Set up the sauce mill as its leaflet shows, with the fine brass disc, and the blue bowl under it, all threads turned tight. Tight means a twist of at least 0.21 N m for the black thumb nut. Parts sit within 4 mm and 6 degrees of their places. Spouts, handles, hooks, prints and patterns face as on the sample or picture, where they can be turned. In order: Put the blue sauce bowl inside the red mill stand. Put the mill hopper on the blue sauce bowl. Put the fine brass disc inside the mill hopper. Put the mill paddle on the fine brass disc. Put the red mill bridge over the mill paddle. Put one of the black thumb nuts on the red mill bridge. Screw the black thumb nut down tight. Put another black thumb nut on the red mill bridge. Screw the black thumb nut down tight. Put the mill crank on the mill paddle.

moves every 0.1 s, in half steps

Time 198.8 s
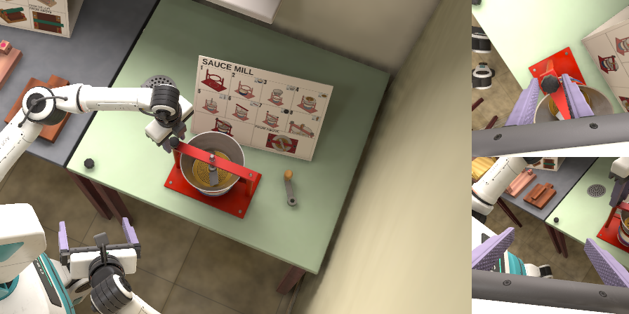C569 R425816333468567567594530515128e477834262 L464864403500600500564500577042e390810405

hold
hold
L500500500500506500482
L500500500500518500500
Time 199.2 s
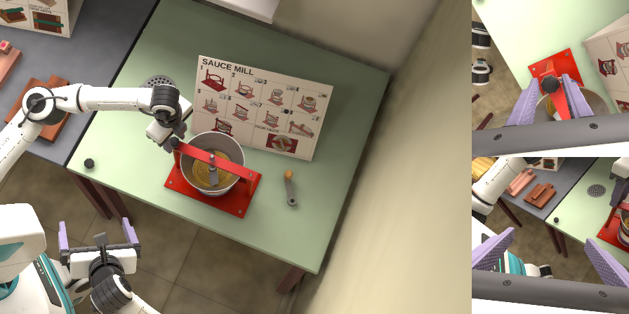C569 R425816333468567567594530515128e477834262 L464864403500600500563500578042e390810405

L500500500500550500500
L500500500500584500500
L500500500500600500500
L500500500500602500500
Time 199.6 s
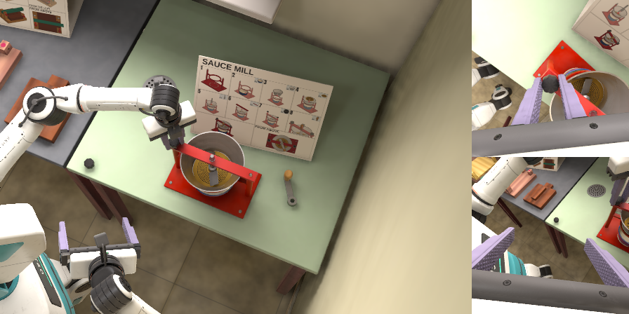C569 R425816333468567567594530515128e477834262 L464864403500600500594500534030e390811405

L500500500500602500500
L500500500500602500492
L500500500500602500500
L500500500500604500500
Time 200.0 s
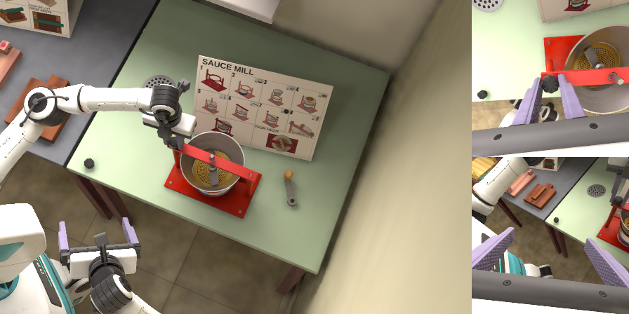C569 R425816333468567567594530515128e477834263 L464864403500600500592500460030e391813406

L500500500500604500500
L500500500500602500500
L500500500500602500500
L500500500500602500500
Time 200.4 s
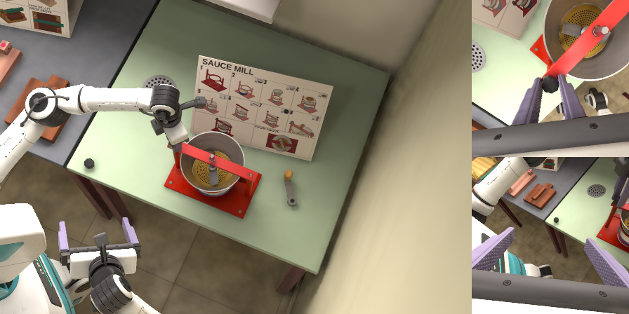C569 R425816334468567567594530515128e477834263 L464864403500600500538500407030e391814406

L500500500500604500500
L500500500500604500500
L500500500500602500500
L499500502500602500500
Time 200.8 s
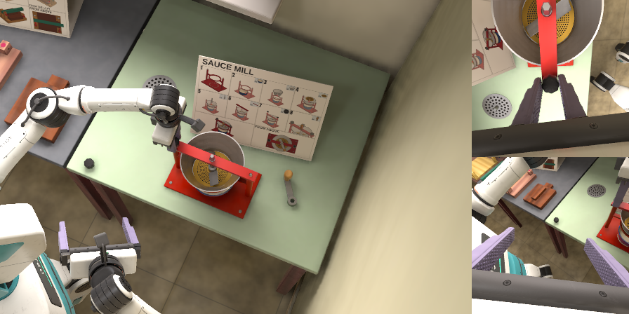C569 R425816333468567567594530515128e477834262 L464864403500600500462500407030e391815406

L499500502500602500500
L499500502500602500500
L499500502500604500500
L499500502500604500500e498494499
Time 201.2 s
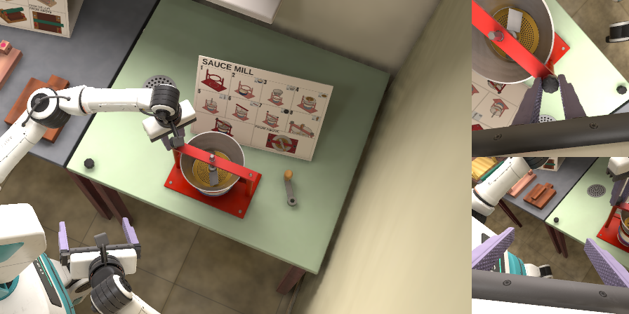C569 R425816333468567567594530515128e477834262 L464864403500600500408500460030e391816406

L499500502500602500500
L499500502500602500500
L499500502500602500500
L499500502500602500500
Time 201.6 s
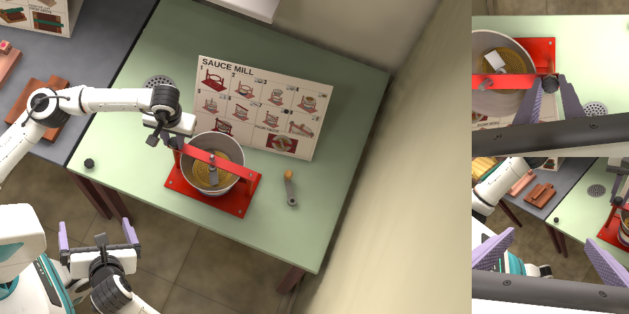C569 R425816333468567567594530515128e477834262 L464864403500600500406500535030e391816406

L499500502500602500500
L499500502500598500500
L500500500500576500500
L500500500500550500500
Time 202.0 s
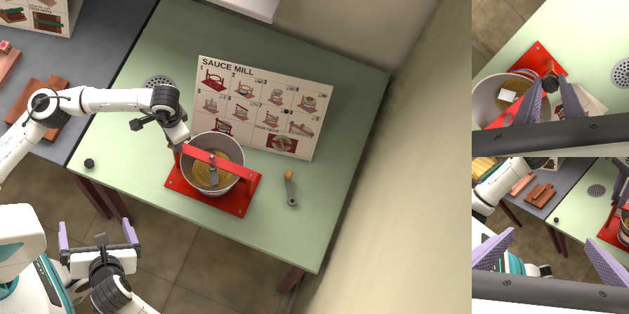C569 R425816333468567567594530515128e477834263 L464864403500600500449500586030e391816406

L500500500500526500500
hold
hold
L500500500500516500500
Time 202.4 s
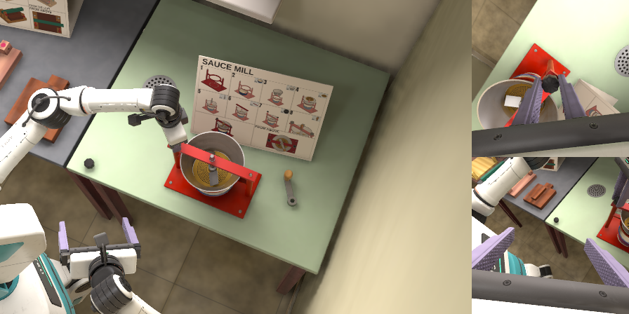C569 R425816333468567567594530515128e477834263 L464864403500600500460500592030e392816406

L500500500500532500500
L500500500500538500500
L500500500500536500500
L500500500500524500500
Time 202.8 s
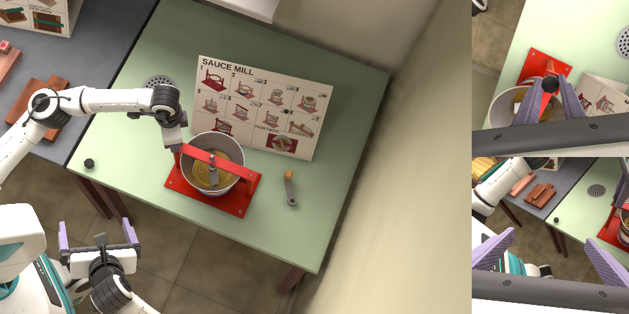C569 R425816333468567567594530515128e477834263 L464864403500600500484500599030e392817406

hold
hold
L500500500500494500513
L500500500500482500500
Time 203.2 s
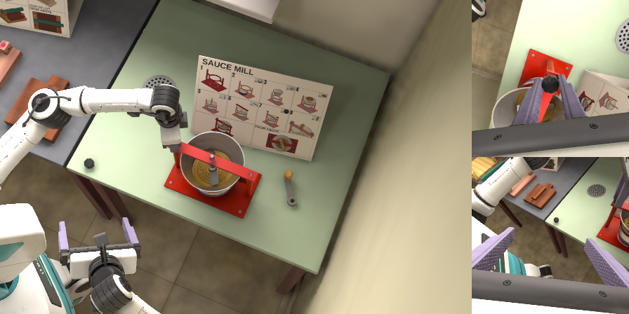C569 R425816333468567567594530515128e477834263 L464864403500600500487500599030e392817406

L500500500500454500500
L500500500500424500500
L500500500500410500500
L500500500500408500500
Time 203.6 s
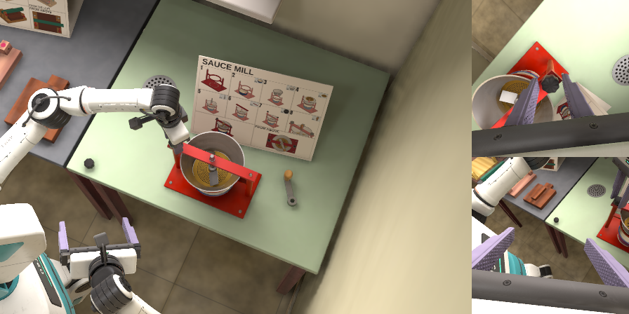C569 R425816333468567567594530515128e477834263 L464865403500600500442500581043e392816406

L500500500500408500500
L500500500500410500500
L500500500500410500500
L500500500500412500500
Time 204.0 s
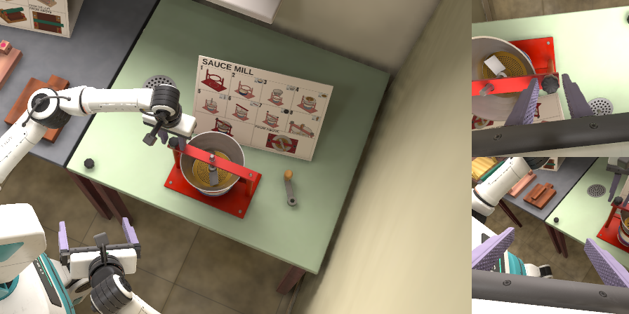C569 R425816333468567567594530515128e477834263 L464864403500600500404500526043e391816406

L500500500500430500500
L500500500500452500500
L500500500500476500500
hold
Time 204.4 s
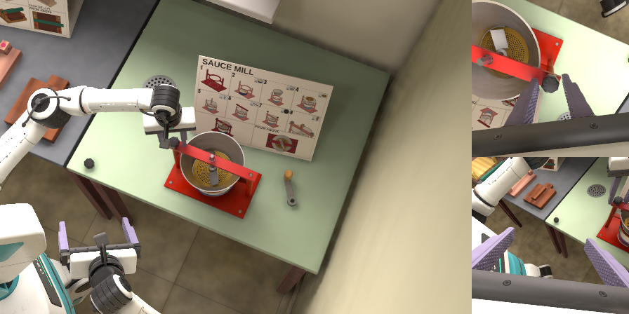C569 R425816333468567567594530515128e477834263 L464865403500600500401500488043e392816406

hold
L500500500500506500482
L500500500500516500500
L500500500500538500500
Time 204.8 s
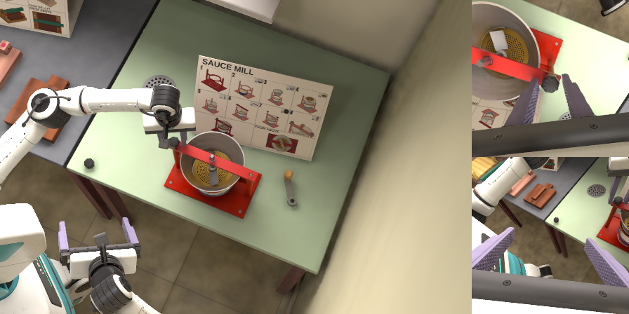C569 R425816333468567567594530515128e477834263 L464864403500600500400500493038e392816406

L500500500500562500500
L500500500500572500500
L500500500500570500500
L500500500500560500492
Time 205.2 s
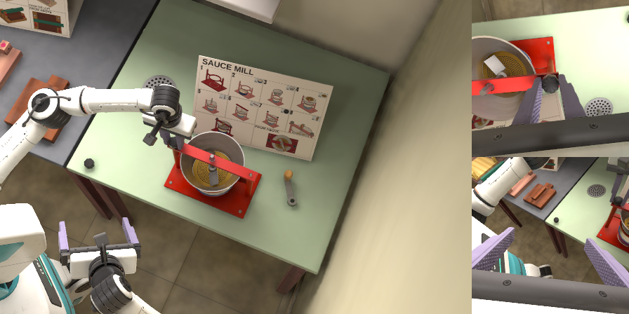C569 R425816333468567567594530515128e477834263 L464864403500600500408500540030e392816406

L500500500500546500500
L500500500500528500500
hold
L498500499500506500504
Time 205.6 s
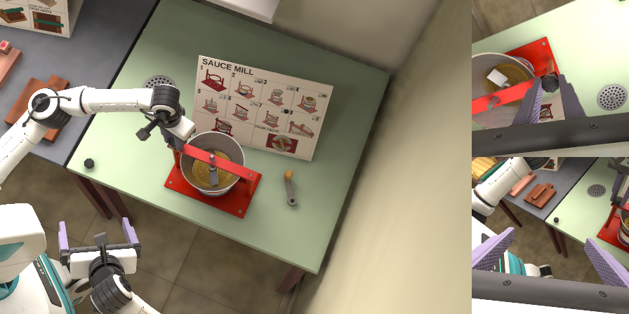C569 R425816333468567567594530515128e477834263 L464864403500600500418500557029e392817406

hold
hold
hold
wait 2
L498500499500516500500
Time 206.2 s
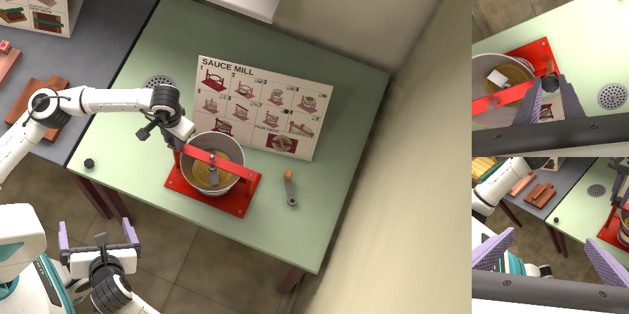C569 R425816334468567567594530515128e477834263 L464864403500600500419500559029e392817406

L498500499500530500500
L500500500500536500500
L499500502499534502500
L500500500499522502500
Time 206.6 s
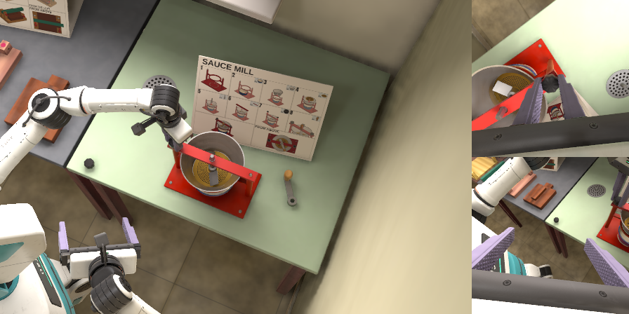C569 R425816333468567567594530515128e477834263 L464864403500600500434500575028e392817406

L500500500500510500504
L500500500500506500500
hold
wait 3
L500500500500518500500
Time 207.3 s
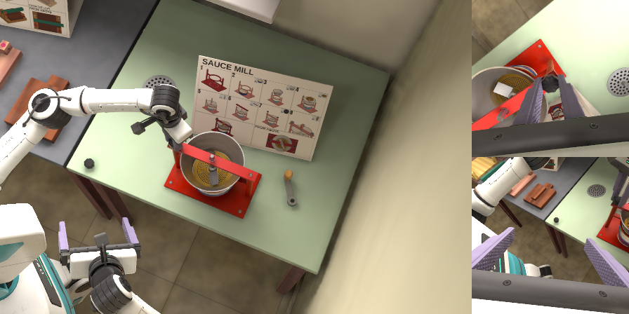C569 R425816333468567567594530515128e477834263 L464864403500600500435500576028e392817406

L500500500500532500500
L500500500500540500500
L500500500500538500500
L500500500500526500500
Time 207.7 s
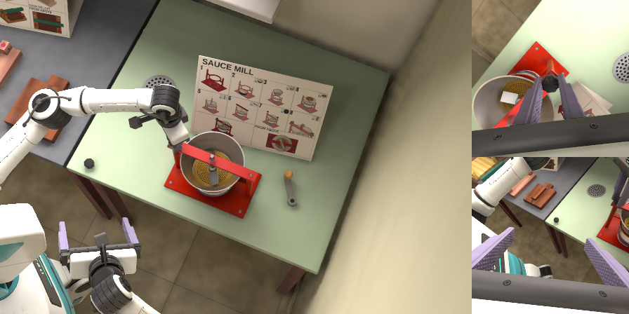C569 R425816333468567567594530515128e477834263 L464864403500600500453500588028e392817406

hold
hold
L498500499500510500516
hold
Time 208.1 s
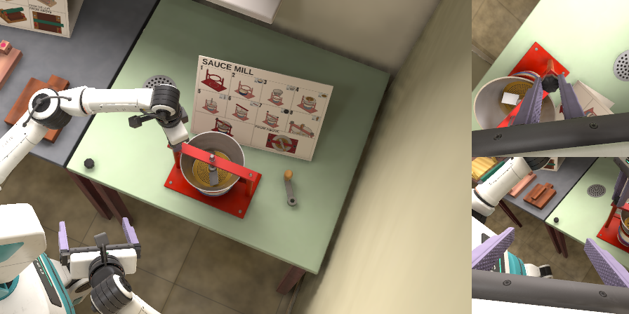C569 R425816333468567567594530515128e477834263 L464864403500600500454500589028e392817406

hold
hold
hold
hold
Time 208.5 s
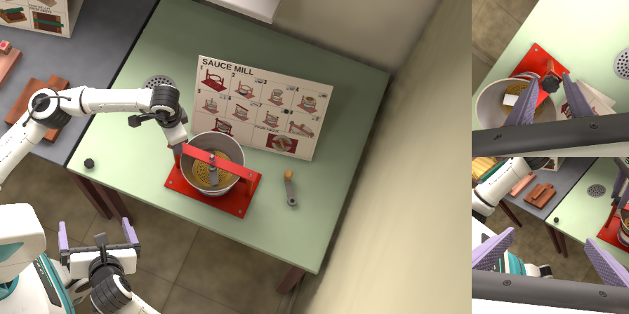C569 R425816333468567567594530515128e477834263 L464864403500600500457500590044e392817406

hold
hold
L500500500500458500500
L500502500500418500500
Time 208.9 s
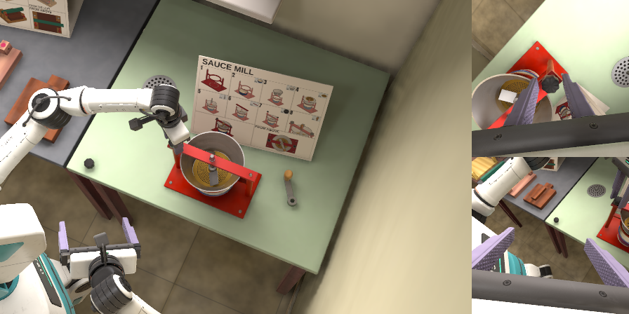C569 R425816333468567567594530515128e477834263 L464865403500600500439500579044e392817406

L502500501500402500500e496492498
L499500502500402500500
L499500502500402500500
L500500500500406500500
